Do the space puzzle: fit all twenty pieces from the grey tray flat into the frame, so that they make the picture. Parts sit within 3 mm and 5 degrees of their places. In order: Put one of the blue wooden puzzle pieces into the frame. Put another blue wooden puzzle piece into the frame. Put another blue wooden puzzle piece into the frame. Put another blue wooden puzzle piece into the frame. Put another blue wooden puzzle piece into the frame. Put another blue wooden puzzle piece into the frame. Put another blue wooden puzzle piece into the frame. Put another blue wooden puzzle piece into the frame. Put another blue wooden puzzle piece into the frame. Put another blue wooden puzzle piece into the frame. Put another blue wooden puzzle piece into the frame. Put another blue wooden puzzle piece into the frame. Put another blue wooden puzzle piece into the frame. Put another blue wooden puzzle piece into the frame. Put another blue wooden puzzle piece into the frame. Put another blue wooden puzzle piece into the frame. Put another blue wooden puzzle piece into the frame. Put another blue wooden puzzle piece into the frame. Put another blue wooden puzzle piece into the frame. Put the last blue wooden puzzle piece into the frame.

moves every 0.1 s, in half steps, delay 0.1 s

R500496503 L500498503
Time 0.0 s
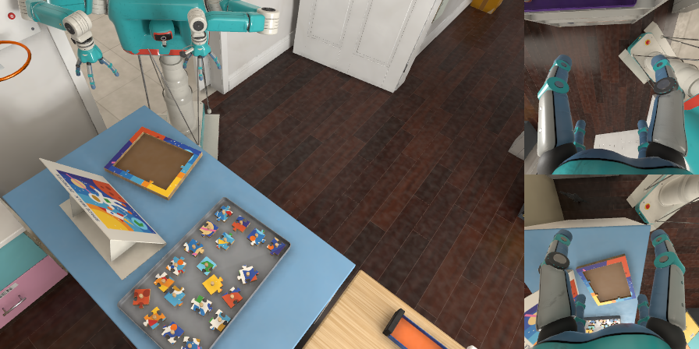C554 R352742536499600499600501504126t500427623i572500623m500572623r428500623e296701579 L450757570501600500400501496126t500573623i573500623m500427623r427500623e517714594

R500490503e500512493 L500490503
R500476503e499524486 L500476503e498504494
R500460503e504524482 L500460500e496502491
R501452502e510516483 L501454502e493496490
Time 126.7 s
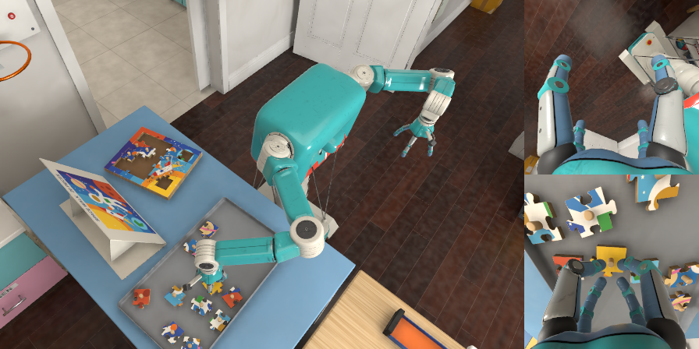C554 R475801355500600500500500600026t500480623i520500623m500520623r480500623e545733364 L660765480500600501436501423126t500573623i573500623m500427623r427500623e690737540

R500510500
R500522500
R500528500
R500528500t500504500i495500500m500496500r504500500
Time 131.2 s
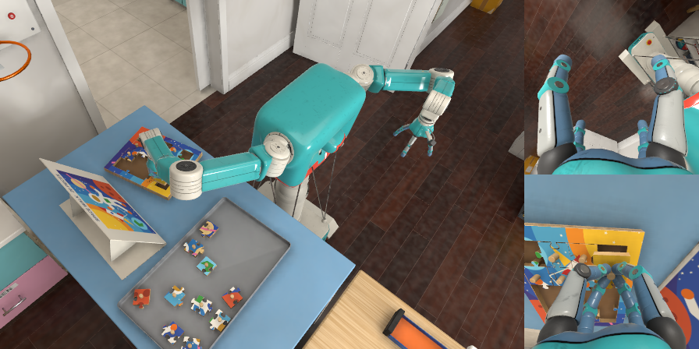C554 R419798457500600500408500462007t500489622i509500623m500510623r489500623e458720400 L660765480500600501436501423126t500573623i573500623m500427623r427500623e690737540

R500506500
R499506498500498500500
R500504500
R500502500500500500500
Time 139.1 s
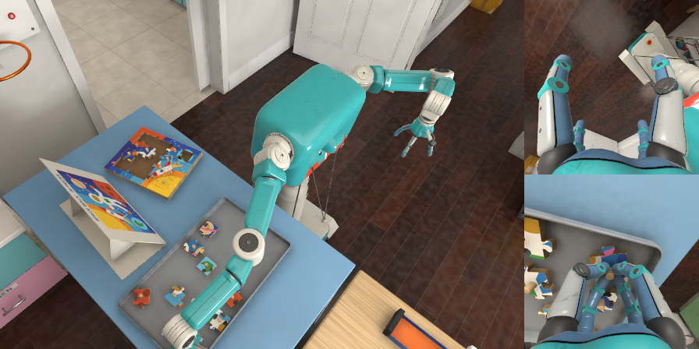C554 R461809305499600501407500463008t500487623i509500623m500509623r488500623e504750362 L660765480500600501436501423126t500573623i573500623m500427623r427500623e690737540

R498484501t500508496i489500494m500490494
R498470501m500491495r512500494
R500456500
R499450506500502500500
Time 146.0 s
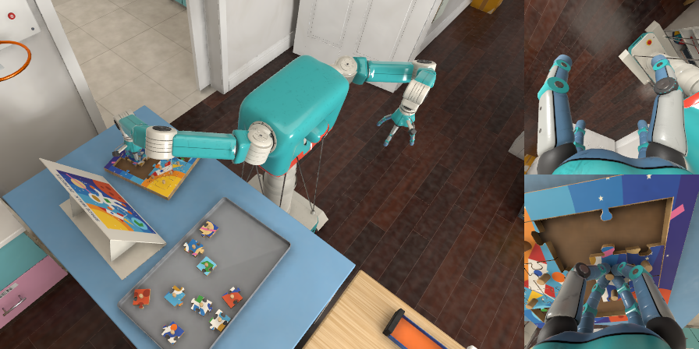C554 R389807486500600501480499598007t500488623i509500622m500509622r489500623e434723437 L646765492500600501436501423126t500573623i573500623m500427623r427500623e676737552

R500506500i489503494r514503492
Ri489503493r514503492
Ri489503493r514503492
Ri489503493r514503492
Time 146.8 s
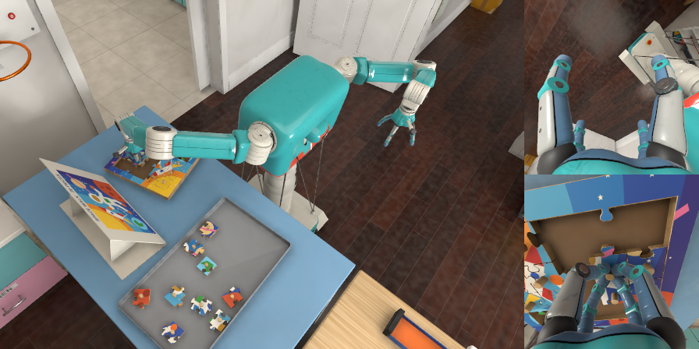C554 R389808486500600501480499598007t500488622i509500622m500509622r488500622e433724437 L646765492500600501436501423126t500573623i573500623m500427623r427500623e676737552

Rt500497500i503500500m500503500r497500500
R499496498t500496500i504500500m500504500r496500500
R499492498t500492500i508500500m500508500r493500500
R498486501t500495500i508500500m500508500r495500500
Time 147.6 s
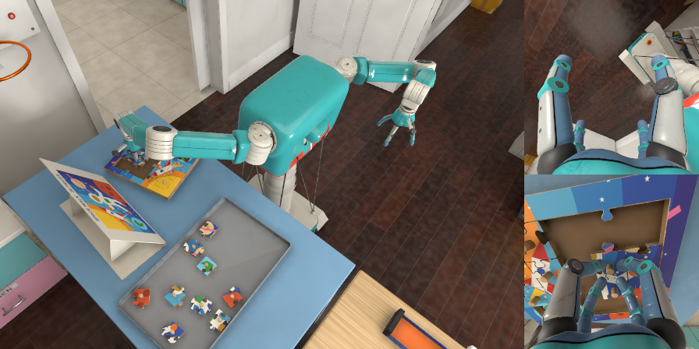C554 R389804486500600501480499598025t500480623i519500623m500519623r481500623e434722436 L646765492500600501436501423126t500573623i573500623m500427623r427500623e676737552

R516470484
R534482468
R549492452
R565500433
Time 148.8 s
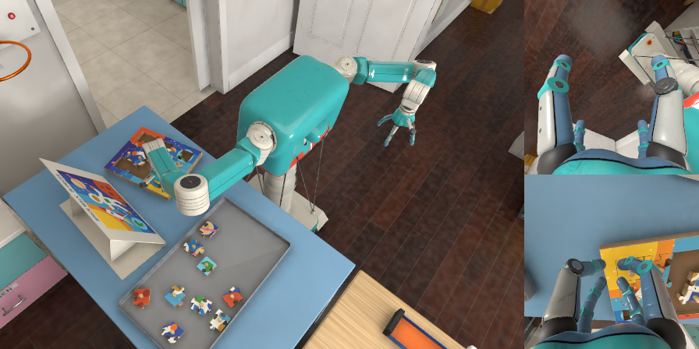C554 R425799444499600501480499598026t500480623i520500623m500520623r481500623e466724387 L646765492500600501436501423126t500573623i573500623m500427623r427500623e676737552

R573500396e633524446
R570500395e635520462
R568500392
R563500393
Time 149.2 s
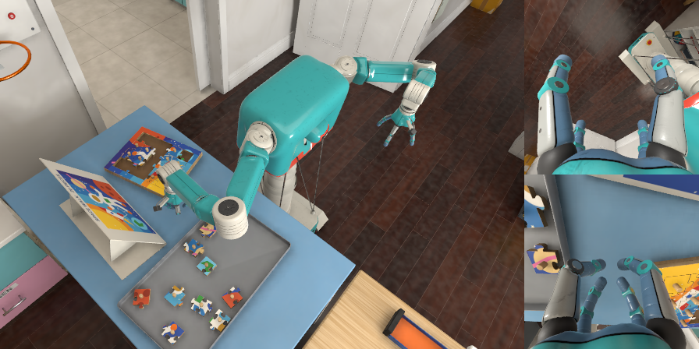C554 R441799421500600501480499598026t500480623i520500623m500520623r481500623e495730374 L646765492500600501436501423126t500573623i573500623m500427623r427500623e676737552

R564498390
R563498388
R560500388
R556500386
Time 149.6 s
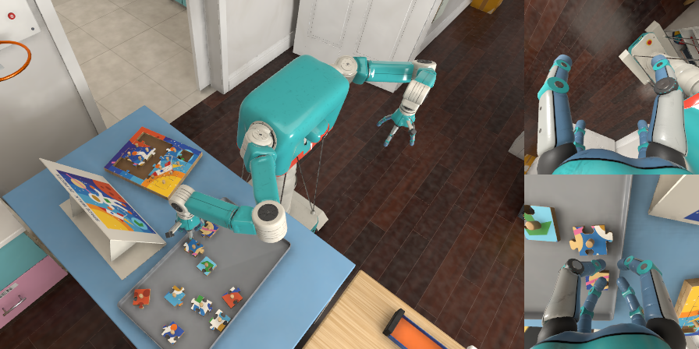C554 R454799397500600501480499598026t500480623i520500623m500520623r481500623e521730374 L646765492500600501436501423126t500573623i573500623m500427623r427500623e676737552

R553500385
R554500383
R550500385
R547500385499500498500
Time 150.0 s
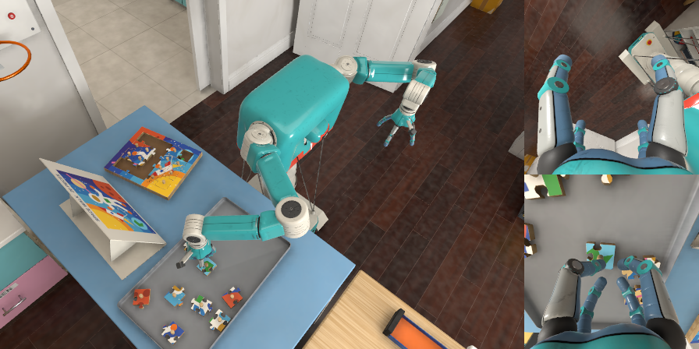C554 R466799372500600501480499598026t500480623i520500623m500520623r481500623e536731378 L646765492500600501436501423126t500573623i573500623m500427623r427500623e676737552

R545500384
R541500386
R537500394
R531500406
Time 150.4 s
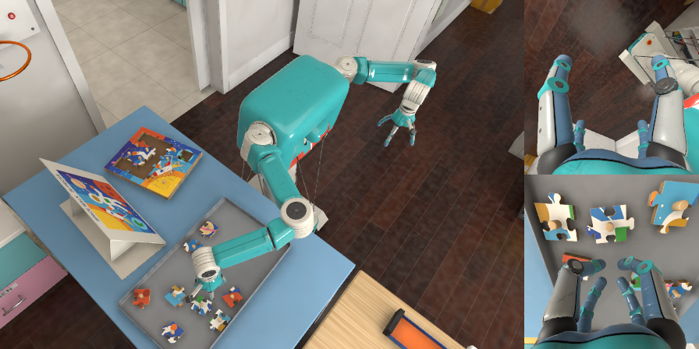C554 R475799347500600501480499598026t500480623i520500623m500520623r481500623e539734379 L646765492500600501436501423126t500573623i573500623m500427623r427500623e676737552

R526502422
R517502441
R510502459
R505500476
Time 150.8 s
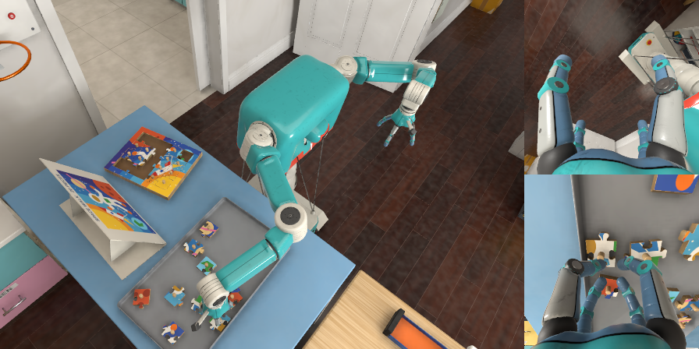C554 R481800329500600501480499598026t500480623i520500623m500520623r481500623e534738377 L646765492500600501436501423126t500573623i573500623m500427623r427500623e676737552

R503500488
R501498494
hold
hold
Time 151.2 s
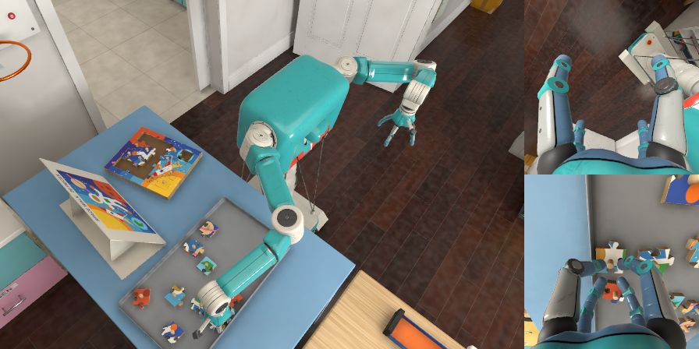C554 R482801325500600501480499598026t500480623i520500623m500520623r481500623e532739376 L646765492500600501436501423126t500573623i573500623m500427623r427500623e676737552

hold
R502510503
R505522504
R504528502
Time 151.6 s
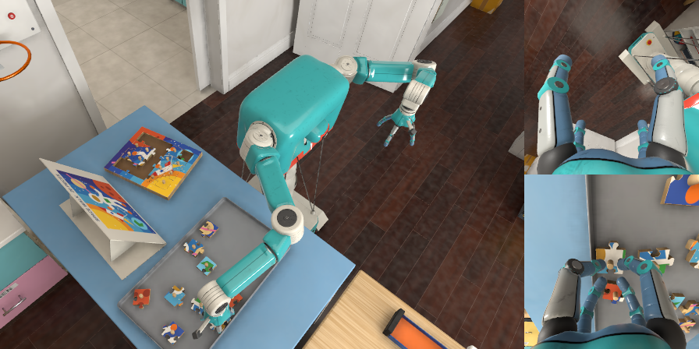C554 R482802325500600501480499598026t500480623i520500623m500520623r481500623e532739376 L646765492500600501436501423126t500573623i573500623m500427623r427500623e676737552

R501526502t500503501i495500500m500496500r503500501
R500520503t500504501m500495500r504500501
R498514501t500504500i494500500r504500500
Rt500506500i494500500m500495500r506500500
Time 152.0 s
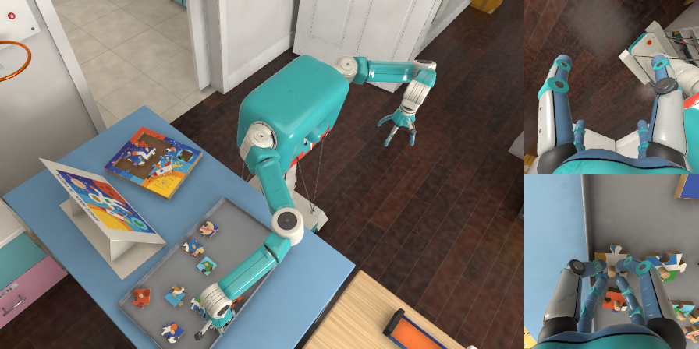C554 R483807326500600501480499598022t500482623i518500624m500518623r482500624e533743376 L646765492500600501436501423126t500573623i573500623m500427623r427500623e676737552

Rt500506500i494500500m500495500r506500500
Rt500505500i494500500m500495500
Rt500506500i494500500m500495500r506500500
Rt500506500m500494500r507500500
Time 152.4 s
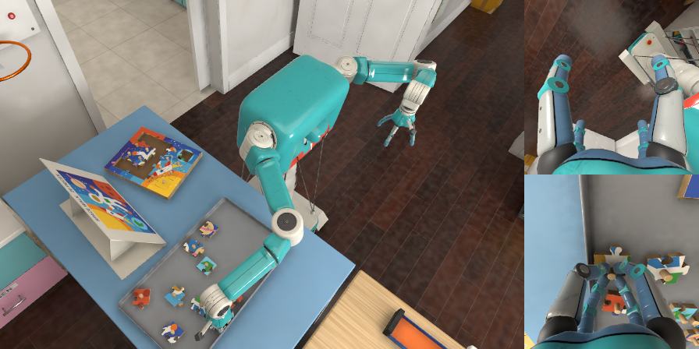C554 R483809325500600501480499598011t500488623i512500624m500513623r488500624e533743376 L646765492500600501436501423126t500573623i573500623m500427623r427500623e676737552

Rt500502499i496500498m500497498r504500498
Rt500505496i491500494m500492495r509500494
R498490501t500508494i485500491m500487492r514500491e500488500
R498478501t500506496i490500494m500491495r510500494
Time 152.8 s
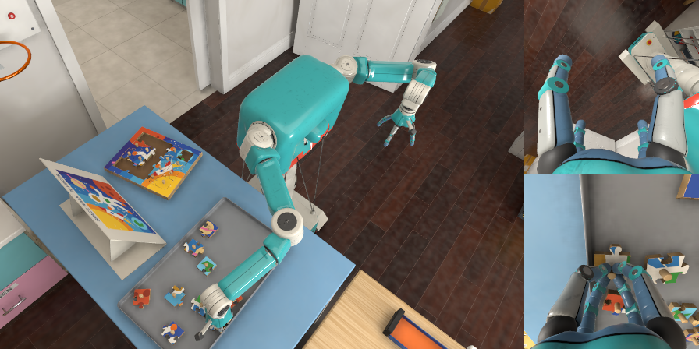C554 R483808325500600501480499598008t500490624i510500624m500511624r489500624e533743376 L646765492500600501436501423126t500573623i573500623m500427623r427500623e676737552

R500462500t500505497
R498452501
R495450511500504500500
R490454524500506500500
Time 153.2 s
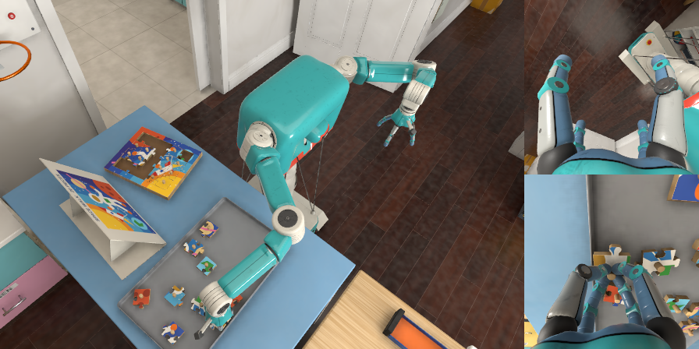C554 R483802325500600501480499598007t500490623i510500623m500511623r489500623e533739376 L646765492500600501436501423126t500573623i573500623m500427623r427500623e676737552

R483470544500510500500
R474484566500516500500e519478509
R465494589500522500500
R459496604500524500500
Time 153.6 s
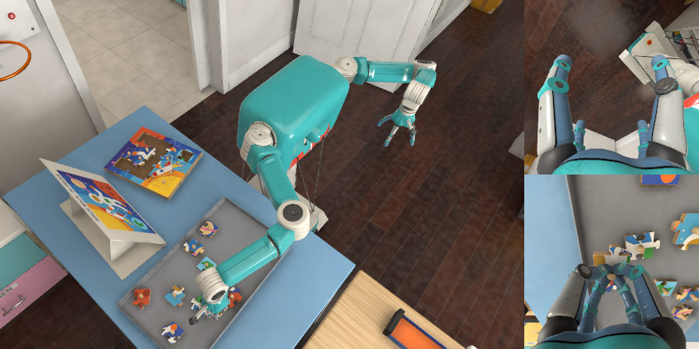C554 R479796335500600501488499599007t500490623i510500623m500511623r489500623e537734378 L646765492500600501436501423126t500573623i573500623m500427623r427500623e676737552

R453496615500526500500
R449494618501528502500t500506497i490500495m500491495r510500495
R448496619501530502500t500507497i488500494m500489495r512500494e484488499
R445496619502530499500t500508496i487500493m500488494r513500493
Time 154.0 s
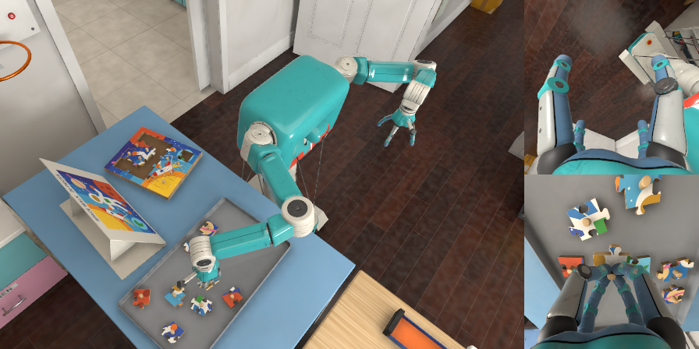C554 R470795358500600500508500600007t500490623i510500623m500511623r489500623e539732379 L646765492500600501436501423126t500573623i573500623m500427623r427500623e676737552

R445496619502528499500
R442496618501528502500t500507496
R441496616501530502500
R440496615501530502500
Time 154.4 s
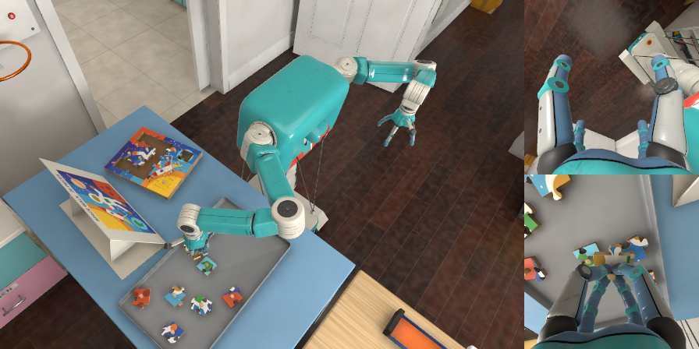C554 R459795384500600500529500596007t500490623i510500623m500511623r489500623e530730376 L646765492500600501436501423126t500573623i573500623m500427623r427500623e676737552

R438496616502530499500
R437496614502528499500
R434496614500528500500
R434498614501528502500
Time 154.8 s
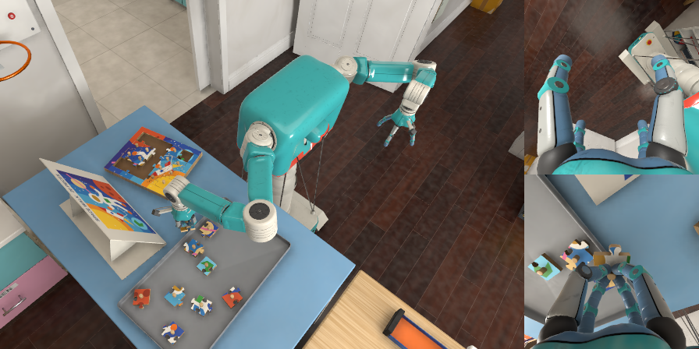C554 R447795409501600500549499587007t500490623i510500623m500511623r489500623e508729373 L646765492500600501436501423126t500573623i573500623m500427623r427500623e676737552

R433498612501530502500
R432496611501530502500
R429496607500528500500
R428496609500528500500
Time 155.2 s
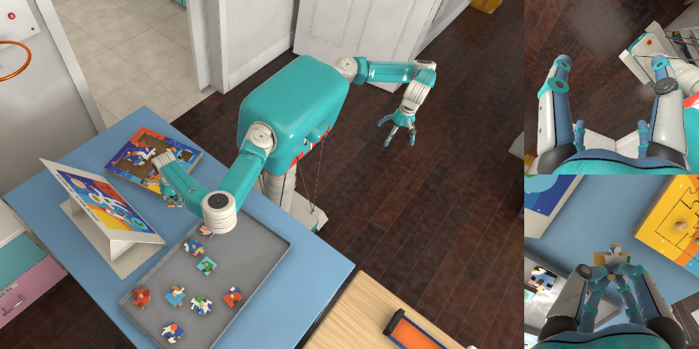C554 R433795433500600501567499574007t500490623i510500623m500511623r489500623e479726380 L646765492500600501436501423126t500573623i573500623m500427623r427500623e676737552

R427496607501530502500
R427496607501530502500
R429498600500528500500
R430500595501526502500
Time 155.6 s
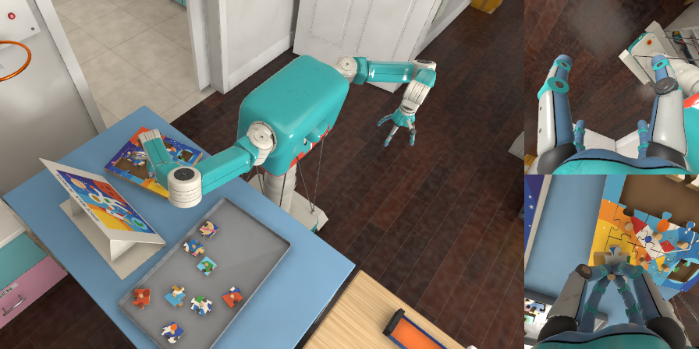C554 R418795456501600501582499558007t500490623i510500623m500511623r489500623e455720397 L646765492500600501436501423126t500573623i573500623m500427623r427500623e676737552

R440502580501522502500
R449504566501518502500
R460506551501514502500
R471508535500510500500
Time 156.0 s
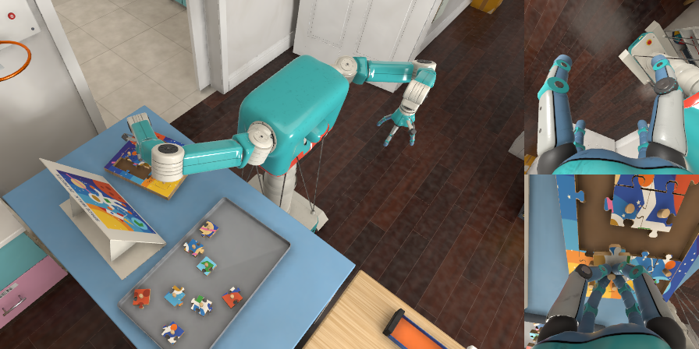C554 R405796474501600501590499543007t500490623i510500623m500511623r489500623e442718416 L646765492500600501436501423126t500573623i573500623m500427623r427500623e676737552

R482508520500506500500
R490506510500504503500
R495506504
R498506501
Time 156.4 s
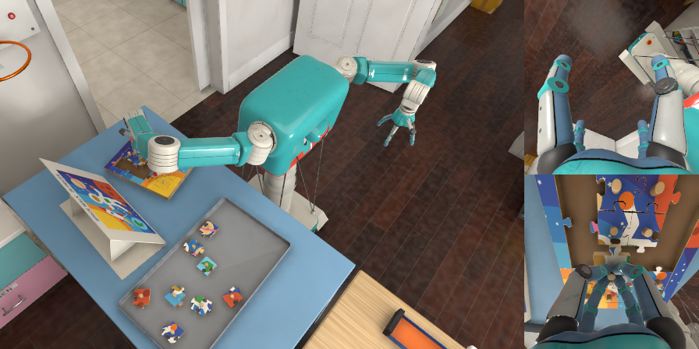C554 R401798480500600501592499538007t500490623i510500623m500511623r489500623e439719423 L646765492500600501436501423126t500573623i573500623m500427623r427500623e676737552

R500506500
R500506500
R501506502
hold
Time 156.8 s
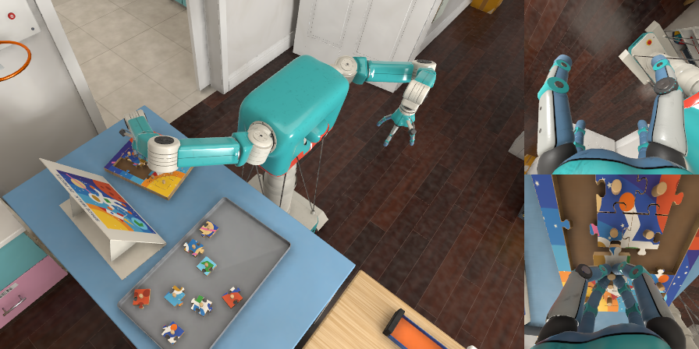C554 R401799480500600501592500538007t500490623i510500623m500511623r489500623e438720423 L646765492500600501436501423126t500573623i573500623m500427623r427500623e676737552

R500500500
hold
hold
hold
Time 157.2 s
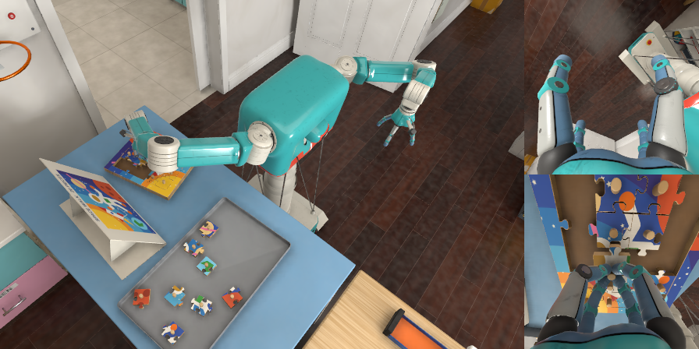C554 R401800480500600501592500538007t500490623i510500623m500511623r489500623e438720423 L646765492500600501436501423126t500573623i573500623m500427623r427500623e676737552

R500504500500504500500
R502512499500506500500e497498507
R502516499
R501514502
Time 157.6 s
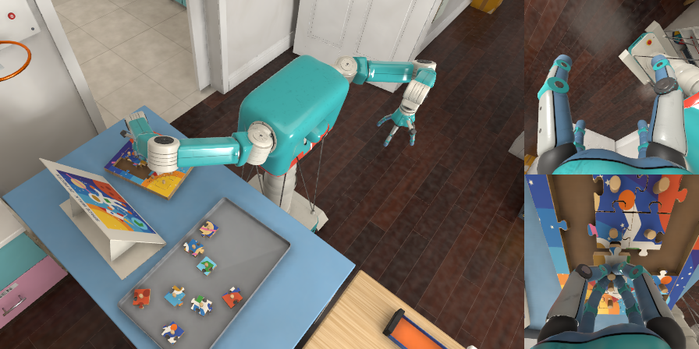C554 R401802480500600501593500536007t500490623i510500623m500511623r489500623e438720424 L646765492500600501436501423126t500573623i573500623m500427623r427500623e676737552

R500514500
R498512501
R498512501
R500512500
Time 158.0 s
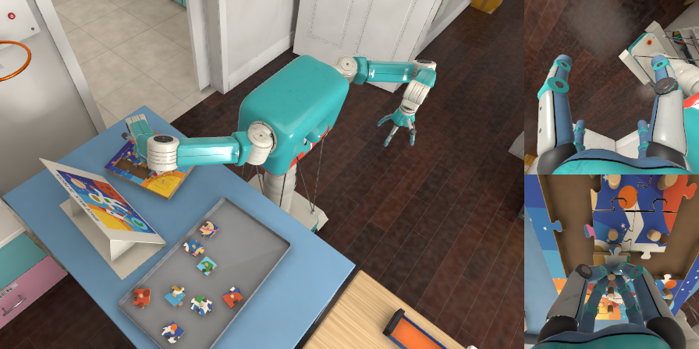C554 R401805480500600501593500536007t500490623i510500623m500511623r489500623e437720425 L646765492500600501436501423126t500573623i573500623m500427623r427500623e676737552

R500512500
R500510500
R500506500
hold
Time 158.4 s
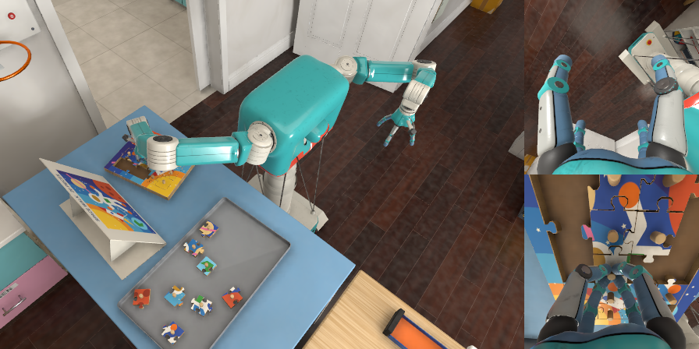C554 R401808480500600501593500536007t500490623i510500623m500511623r489500623e437721425 L646765492500600501436501423126t500573623i573500623m500427623r427500623e676737552

hold
R500500500t500504498i494500497m500494497r507500497
R500498500t500499500i499500500m500499500r501500500
Rt500498500i502500500m500502500r498500500
Rt500497500i503500500m500503500r497500500
R500496500t500497499i504500499m500504499r496500499
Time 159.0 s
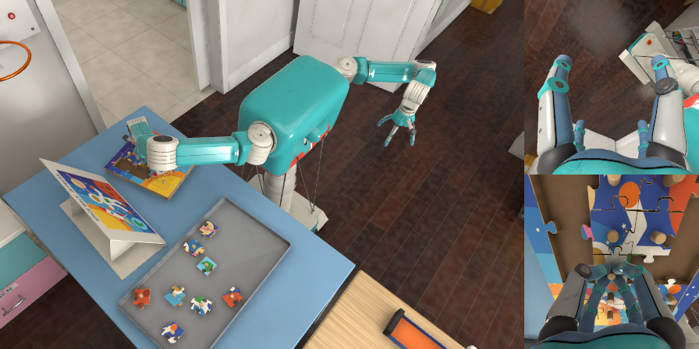C554 R401808480500600501593500536010t500488623i511500624m500512624r488500624e437721425 L646765492500600501436501423126t500573623i573500623m500427623r427500623e676737552

R498492501t500493500i509500500m500508500r492500500
R498486501i508500500m500507500r493500500
R500480500i506500500r495500500
R500472500t500498500
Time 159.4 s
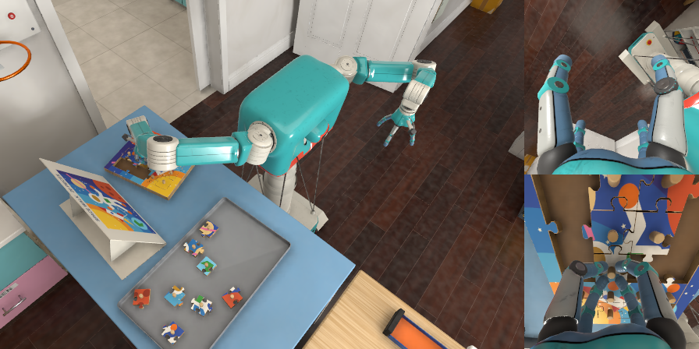C554 R401806480500600501593500536021t500483623i517500623m500518623r482500623e437721425 L646765492500600501436501423126t500573623i573500623m500427623r427500623e676737552

R502466499t500499500
R507468493500498500500
R517474483499494498500
R534484468500490497500
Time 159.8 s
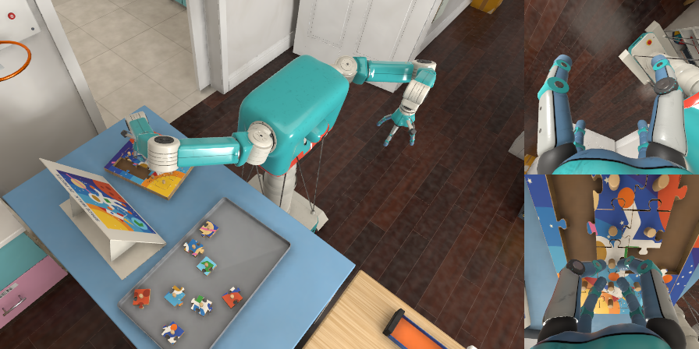C554 R402800479500600501593500536026t500481623i520500623m500520623r480500623e439719422 L646765492500600501436501423126t500573623i573500623m500427623r427500623e676737552

R549492452502486499500
R563498433500480500500
R575500419500476500500
R581500410500474500500
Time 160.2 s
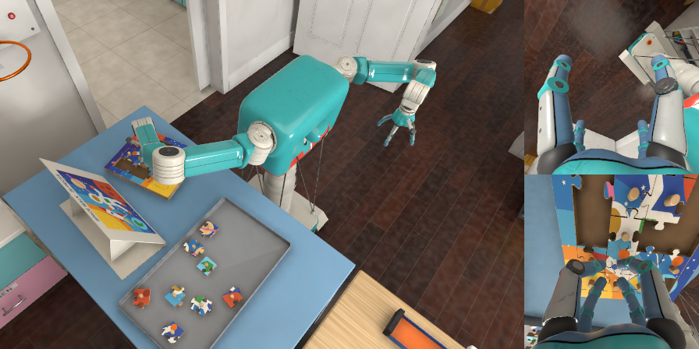C554 R411798469500600501589500546026t500481623i520500623m500520623r480500623e445719410 L646765492500600501436501423126t500573623i573500623m500427623r427500623e676737552

R580500403499472498500
R578500400499472498500e601522410
R574500397500472497500e614528415
R570500395500472497500e625526427
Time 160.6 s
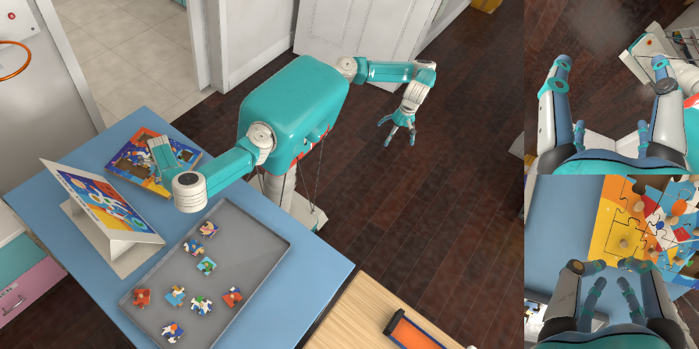C554 R428799448500600501578500563026t500481623i520500623m500520623r480500623e464722389 L646765492500600501436501423126t500573623i573500623m500427623r427500623e676737552

R568500392499472498500e632520444
R563500388499472498500e639518457
R560500388500472500500
R554500387500472500500
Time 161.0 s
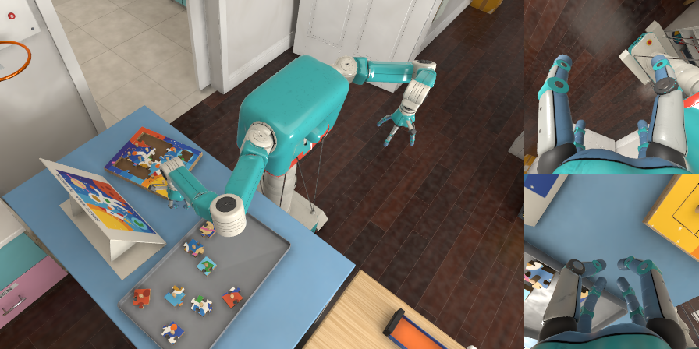C554 R443799424500600501563499578026t500481623i520500623m500520623r480500623e493727375 L646765492500600501436501423126t500573623i573500623m500427623r427500623e676737552

R554500383499472498500
R547500380499472498500
R544500380499472498500
R540500380499472498500
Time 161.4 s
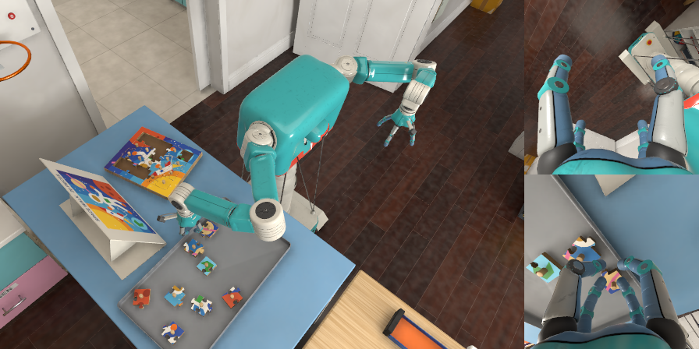C554 R453799399500600501545499589026t500481623i520500623m500520623r480500623e520728374 L646765492500600501436501423126t500573623i573500623m500427623r427500623e676737553

R537500380499472498500
R532500376499472498500
R529498376499472498500
R524500382499474498500
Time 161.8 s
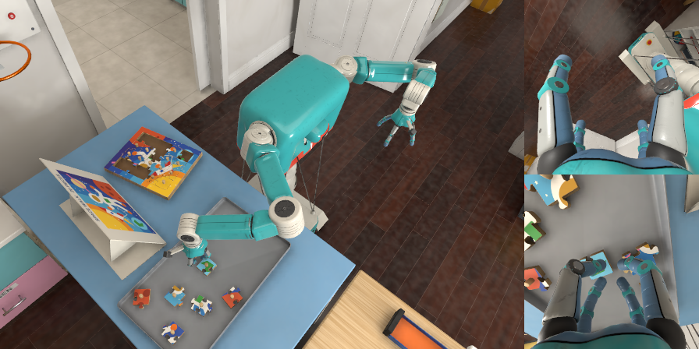C554 R461799372500600501525499597026t500481623i520500623m500520623r480500623e531729377 L646765492500600501436501423126t500573623i573500623m500427623r427500623e676737553

R521502389497476500500
R516502402498478501500
R510500419498482501500
R506502439499486498500
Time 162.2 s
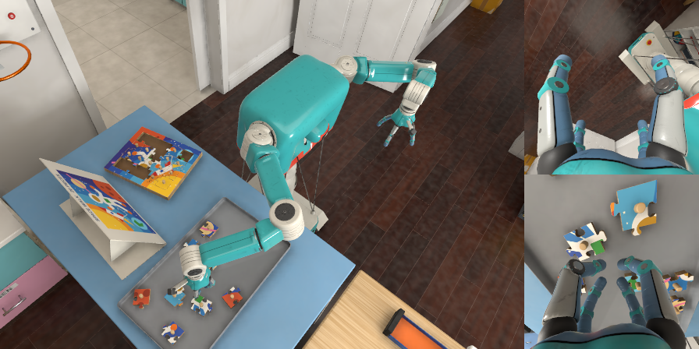C554 R466800348500600501507499600026t500480623i520500623m500520623r480500623e531732376 L646765492500600501436501423126t500573623i573500623m500427623r427500623e676737553

R503502456499490498500
R501502474
R501500487498496501500
R499500496
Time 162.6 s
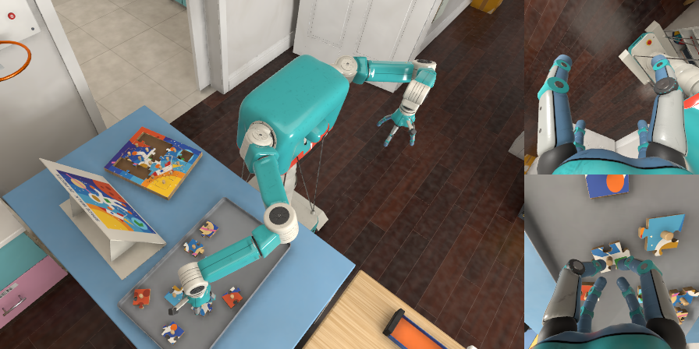C554 R467801338500600501500499600026t500480623i520500623m500520623r480500623e527735375 L646765492500600501436501423126t500573623i573500623m500427623r427500623e676737553

R499498498
hold
hold
R500510503
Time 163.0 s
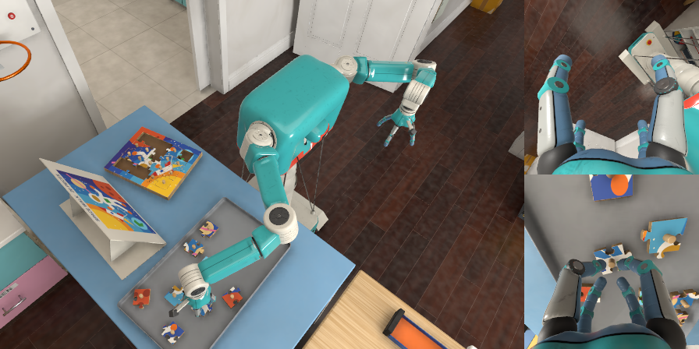C554 R467801337500600501498499600026t500480623i520500623m500520623r480500623e527735375 L646765492500600501436501423126t500573623i573500623m500427623r427500623e676737553

R498522504
R498528504
R500526503t500504500i496500500m500496500r504500500
R498520501t500505500i495500500m500495500r505500500
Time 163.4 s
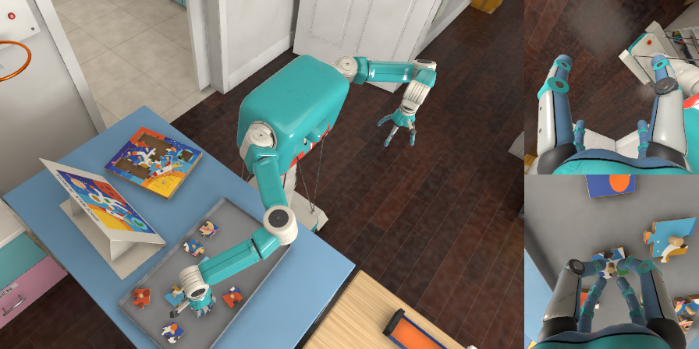C554 R467806337500600501498499600026t500481623i520500623m500520623r480500623e527737375 L646765492500600501436501423126t500573623i573500623m500427623r427500623e676737552

R498514501i495500500r505500500
R500506500t500505500i495500500m500495500r505500500
Rt500505500i495500500m500495500r505500500
Ri495500500m500495500r505500500
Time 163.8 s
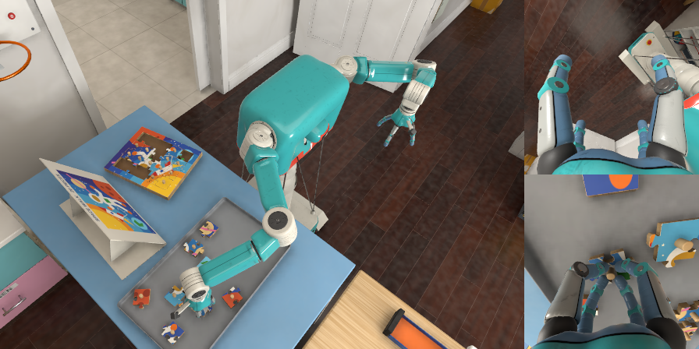C554 R467809337500600501498499600015t500486623i515500623m500515623r486500623e527740375 L646765492500600501436501423126t500573623i573500623m500427623r427500623e676737552

Rt500505500i494500500m500494500r506500500
Rt500505500i494500500m500494500r506500500
Rt500501500i497500499m500498499r502500499
Rt500504497i494500496m500493496r507500496
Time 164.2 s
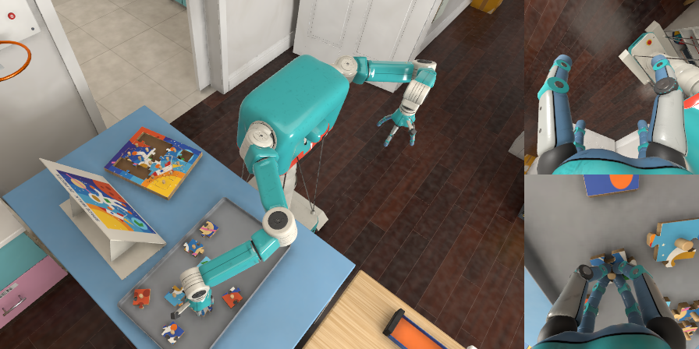C554 R467808337500600501498499600008t500490624i511500625m500512625r489500625e527739375 L646765492500600501436501423126t500573623i573500623m500427623r427500623e676737553

R498490501t500507495i489500493m500488493r512500493
R498478501t500509494i488500492m500487492r514500492
R498462501t500508496e497474500
R500452503t500505497i492500496m500491495r509500495
